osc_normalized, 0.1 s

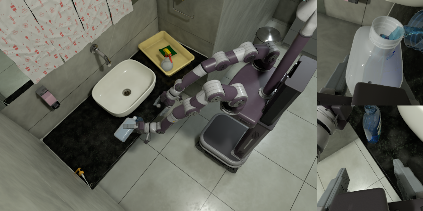R 439 406 139, 27 63 -73, 92 -40 0, 80. L 519 641 135, 80 60 -6, 0 -11 -99, 60. Camera -66 916 1442, 35 -35 -87, -78 -63 -6

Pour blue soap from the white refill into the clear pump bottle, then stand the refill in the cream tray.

[0.000, 0.000, 0.000, 0.000, 0.000, 0.000, -0.70, -0.005, 0.000, -0.017, -0.048, 0.000, 0.001, -0.10]
